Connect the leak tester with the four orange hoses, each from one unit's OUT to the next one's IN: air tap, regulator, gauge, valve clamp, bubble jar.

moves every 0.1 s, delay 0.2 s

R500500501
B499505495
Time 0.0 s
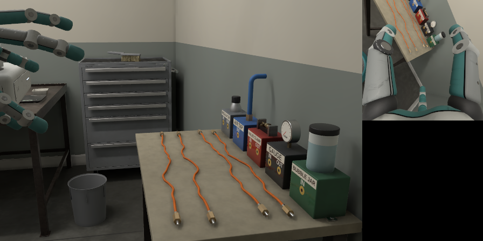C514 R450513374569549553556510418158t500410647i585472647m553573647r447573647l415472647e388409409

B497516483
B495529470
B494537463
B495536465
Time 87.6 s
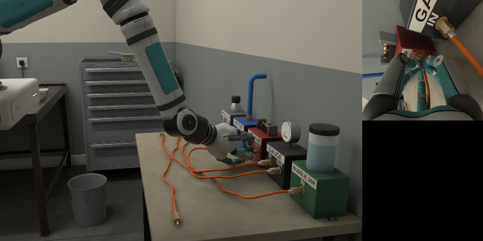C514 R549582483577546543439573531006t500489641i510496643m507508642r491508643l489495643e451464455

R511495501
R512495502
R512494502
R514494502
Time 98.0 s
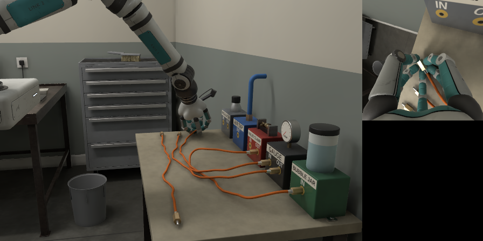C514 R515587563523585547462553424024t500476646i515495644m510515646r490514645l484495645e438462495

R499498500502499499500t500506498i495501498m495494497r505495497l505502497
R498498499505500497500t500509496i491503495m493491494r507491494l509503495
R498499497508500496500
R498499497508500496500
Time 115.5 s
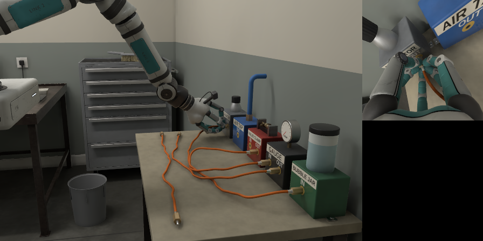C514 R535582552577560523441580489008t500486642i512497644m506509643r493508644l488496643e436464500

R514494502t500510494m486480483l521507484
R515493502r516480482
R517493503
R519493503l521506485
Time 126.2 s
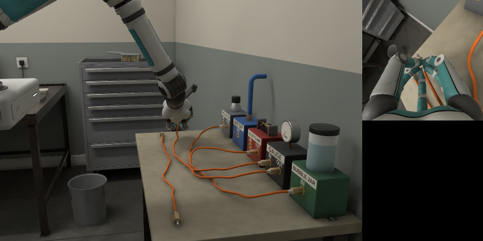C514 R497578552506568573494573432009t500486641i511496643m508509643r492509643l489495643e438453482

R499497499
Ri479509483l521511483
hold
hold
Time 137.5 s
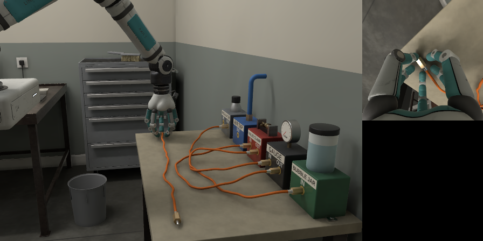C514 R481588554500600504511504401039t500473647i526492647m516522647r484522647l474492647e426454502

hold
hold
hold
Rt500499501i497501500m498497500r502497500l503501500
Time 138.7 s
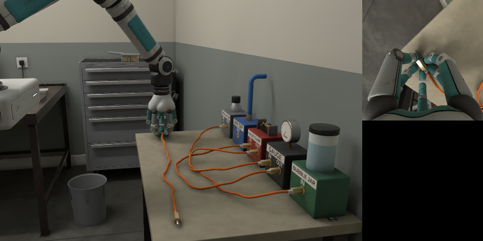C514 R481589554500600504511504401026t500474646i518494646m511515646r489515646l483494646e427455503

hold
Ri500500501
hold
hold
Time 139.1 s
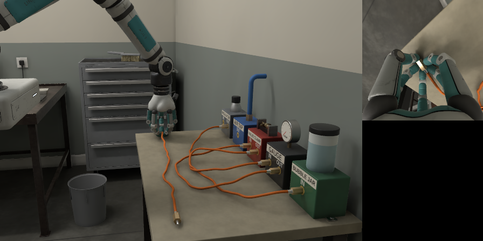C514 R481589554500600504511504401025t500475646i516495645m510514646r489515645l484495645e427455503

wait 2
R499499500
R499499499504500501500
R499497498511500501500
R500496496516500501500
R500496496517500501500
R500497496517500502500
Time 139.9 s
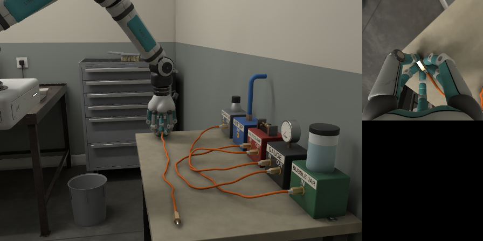C514 R481588554499599511511511401024t500475646i516495645m510514646r489515645l484495645e427453501

R499498496518500502500m498499499r502499500
R499498495518500501500
R500498495518500501500r502499499
R500498496518500501500
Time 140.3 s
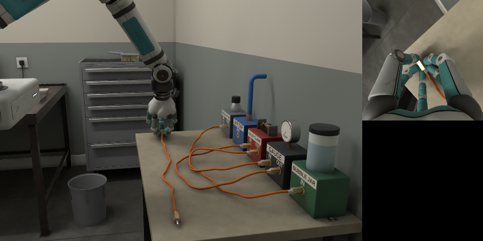C514 R481587554496593536510536407024t500476646i516495645m510514645r489514645l484495645e430451494

R500499496518500501500
R500498496518500501500
R500498496518500501500t500502500m499499499r501499499
R500498497514500501500m499499499
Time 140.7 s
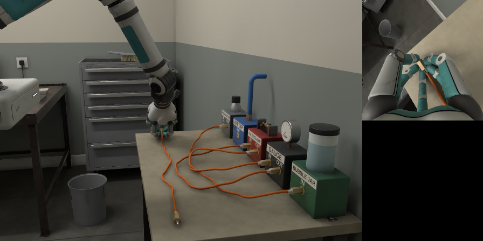C514 R481587553494581559509559420023t500476645i516495645m510514645r489514645l485495645e435452488

hold
Rt500501500i499500500m499499500r501499500l501500500
hold
hold
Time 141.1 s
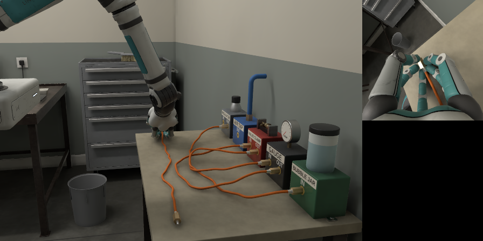C514 R481586552492568573507573432021t500478645i516495645m509513645r490514645l485495645e439455485

R499497499t500501500i499500500m499498500r501498500l501500500
R499495499t500505498i492503496m495493496r505493496l507502497
R499491499t500512494i483506490m489485489r511485489l516505490
R499487499t500517490i478507483m485480482r515480483l522508483
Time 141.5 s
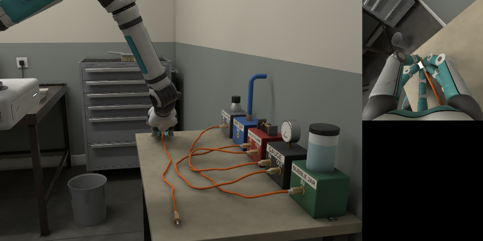C514 R481586552492568572507573432020t500479645i515495645m509513645r490513645l485495645e439455485

R500481499t500513492l521508484
R500478499t500509495i479508484m486483484l521509484
R499481499i480508485r514484485
R499486499
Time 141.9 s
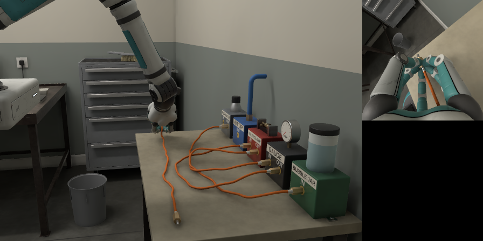C514 R481581552492569572507573432009t500486642i511495643m508509643r492509643l488495643e437452484

R500492499
R499496499
R499498499
hold
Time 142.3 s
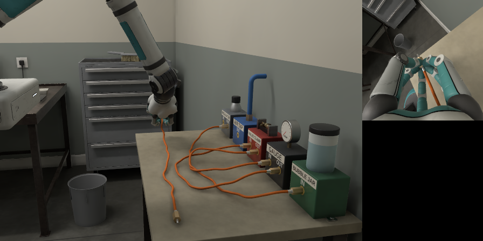C514 R481575552492569572507573432009t500486642i511496643m508509643r492509643l489495643e434448482

hold
R502492500499502500500t500516489i470511473m480475473r521476473l530513472
R505486501497505499500t500520485i466513466m477472466r523472466l534514465
R509484502495509499500t500523483i465512466m477470465r523471466l536513465
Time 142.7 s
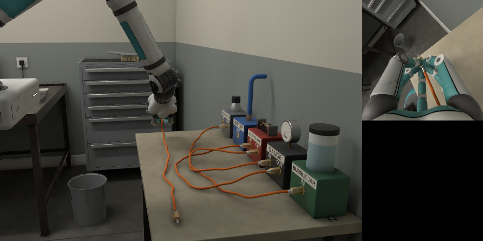C514 R481575552492569572507573432009t500486642i511496643m508509643r492509643l489495643e434448482

R512486503493512500500i465512465r523471466
R515489504492514500500t500519485
R516492504492516500500r524471465
R515494503493517500500
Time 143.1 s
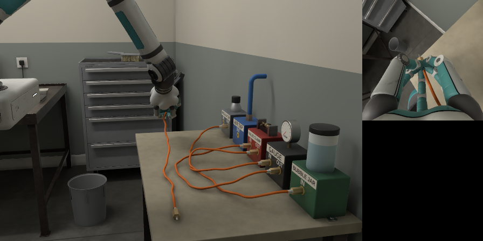C514 R486569554503574567497567426005t500491640i510496643m508507643r492508643l489496643e429443482

R515495503494517499500
R513496503495518499500
R513497504495518498500
R513498504496518498500
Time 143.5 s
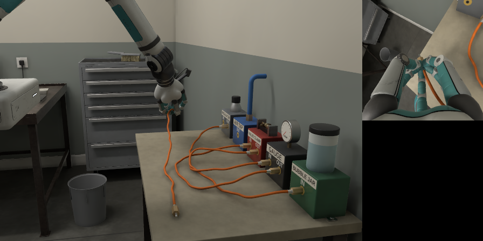C514 R493567555519581556478559422005t500490640i510496643m508507643r492507643l490496643e424440485

R513498503498518498500
R512499503499518497500
R512500503500518496500
R512502503500518496500
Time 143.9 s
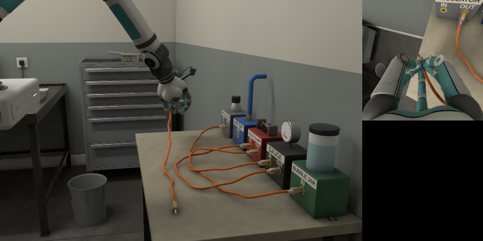C514 R500567557535582545459557428005t500490640i510496643m508507643r492507643l490496643e422440488

R512503503501518496500
R512504503502518495500
R511505503503518494500
R511507504504517494500
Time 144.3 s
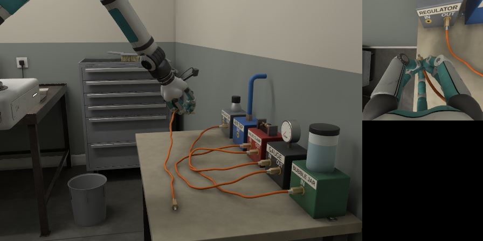C514 R506568559550579534445560442005t500490640i510496643m508507643r492507643l490496643e421442493

R510508504505517493500
R511510503506516493500
R511511503507516493500
R512513502507515492500
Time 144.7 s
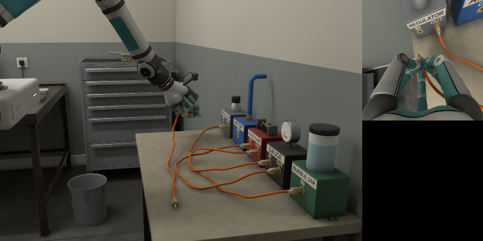C514 R511572561565572525438569462005t500490640i510496643m508507643r492507643l490496643e422448499

R514514503507514492500
R517514503507511493500
R519513502505508494500
R518510502
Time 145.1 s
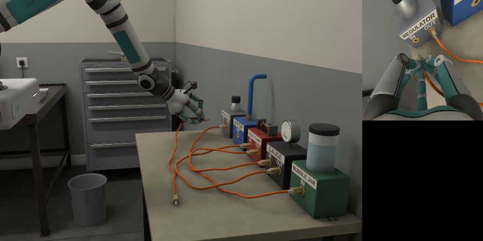C514 R518578563576562517440578483005t500490640i510496643m508507643r492507643l490496643e425457506

R516506501501502499500
R511501500
R504500500
hold
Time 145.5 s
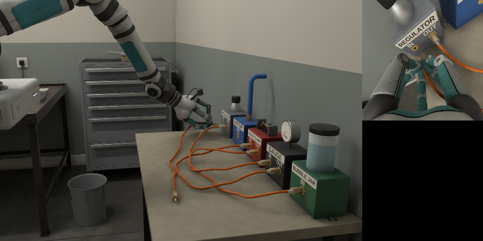C514 R526582564580559514442581489005t500490640i510496643m508507643r492507643l490496643e429465509

R499499499
hold
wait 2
R500498499500500498500
R502498500501500495500
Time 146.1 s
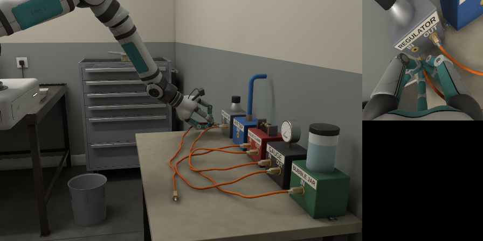C514 R527582564580559515442581489005t500490640i510496643m508507643r492507643l490496643e430466509

R504499501501500493500
R505499501501500492500
R504498500
R505497500
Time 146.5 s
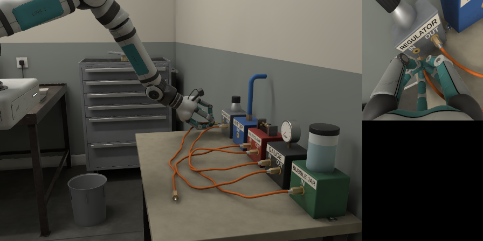C514 R528582565583554515447584490005t500490640i510496643m508507643r492507643l490496643e430468510

R505498500
R505499500
R504499499
R505498499
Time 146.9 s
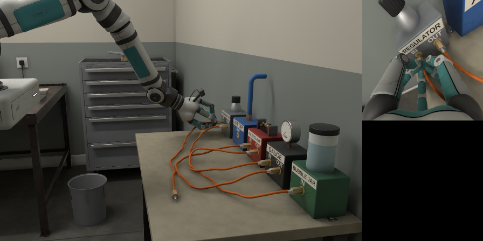C514 R530581565585550515451586490005t500490640i510496643m508507643r492507643l490496643e431470511

R507498500
R508497500
R508497500
R508496500
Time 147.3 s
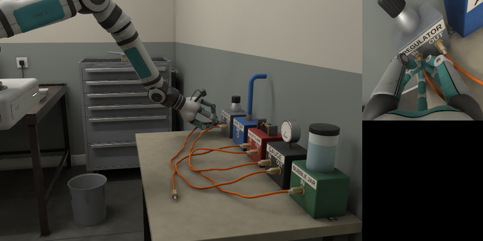C514 R532581565585550516451586490005t500491640i510496643m508507643r492508643l490496643e431471511

R510496501
R512496501
R514495501501500499500
R515495501
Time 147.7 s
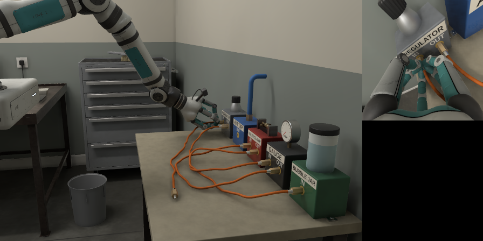C514 R532581566585551515450586490005t500491639i510496643m508507643r492508643l490496643e432472510

R514494501
R516494501
R518494502
R520494502
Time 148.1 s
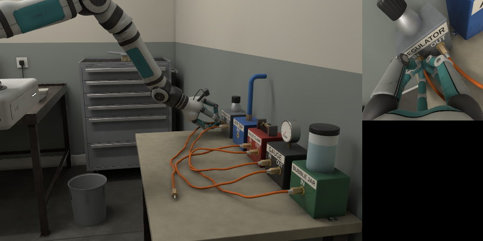C514 R534581566584551516450586490005t500492639i510497643m508508643r492509643l490497643e432472510

R501501499500500500500
hold
hold
hold
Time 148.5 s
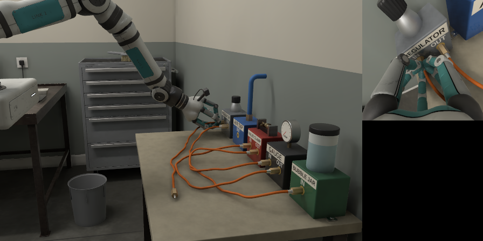C514 R533581566584551516450586490005t500492639i510497643m508508643r492508643l490496643e432472510

hold
hold
R502500499t500516488i467511468m477472467r522472467l533511468
R501499499t500506496i480507484m485483483r514483483l520507483
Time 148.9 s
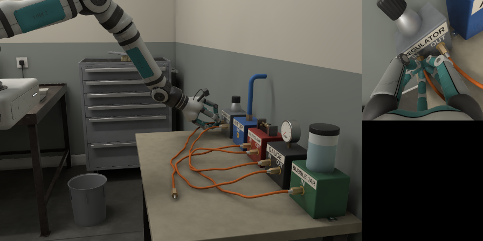C514 R534581566584551516450586490005t500492639i510497643m508508643r492508643l490496643e432472510

R500499499t500490505i502499499m499503499r500503499l497500499
R499498498t500482508i515495504m507514504r493513504l485496504
R498497498t500481508i517495504m508516504r492515504l483495504
R496496498m508514503r492514503l485495504
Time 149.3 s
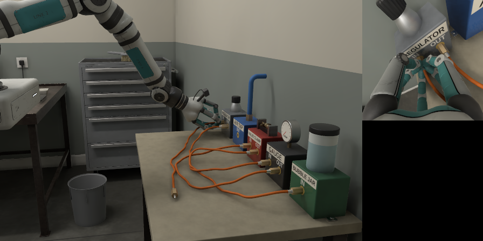C514 R533581566584551516450586490010t500487641i512496643m509509643r491510643l488495643e432472510

R488490497t500497501i506498502m503505501r496505501l494498502
R481484495499499500500i501500500m501500500r499501500l499500500
R475478489494495501500t500501499r501499500l501501500
R474475483487490502500r501499500
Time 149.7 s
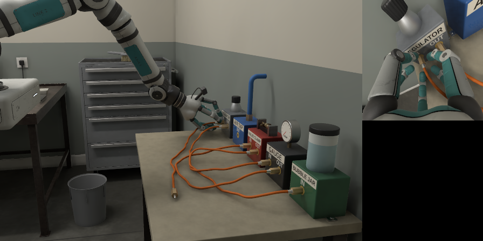C514 R530579565584552516449586490041t500472647i527491647m516523647r483523647l473491647e431469510

R478477475481485502500i499500500l501500500
R482482468477481502500
R486488465475479503500
R489492465474479502500
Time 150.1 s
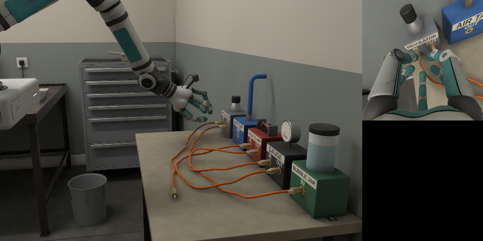C514 R520570557580557518452580463039t500473646i526491646m516522646r484522647l474492647e425455504

R491495467475479502500
R491497468475478502500
R492497468476477501500
R493498469476476501500
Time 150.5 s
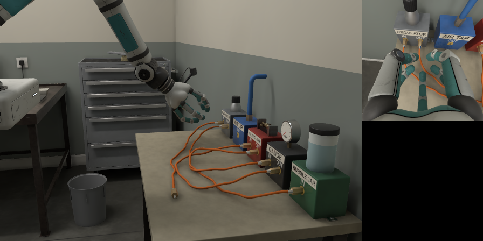C514 R516567542573565520470557423039t500473646i526491647m516522646r484522647l474491647e423445494

R493498470477476501500
R493498471478475501500
R494498472478474501500
R494499472478474501500
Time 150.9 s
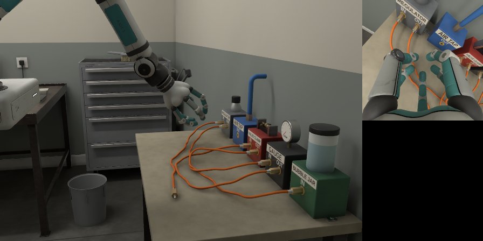C514 R513567529566573520502525403039t500473646i526491647m516522646r484522647l474491647e422439486

R494499472479474501500
R494499472480473501500
R494499473481472500500
R494500473481472500500
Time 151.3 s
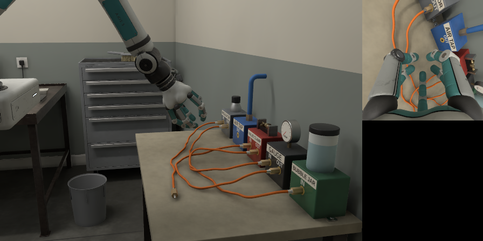C514 R511567518557580520540494408039t500473646i526491647m516522646r484522647l474491647e421435479

R494500472482472501500
R494500472482472501500
R494499472483471501500
R494499472483471501500
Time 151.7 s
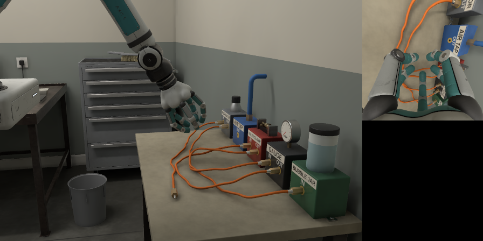C514 R509567507549585519573472438039t500473646i526491647m516522646r484522647l474491647e420433473

R495499472484470501500
R495500473484470501500
R495499473485470501500
R494499473485469502500
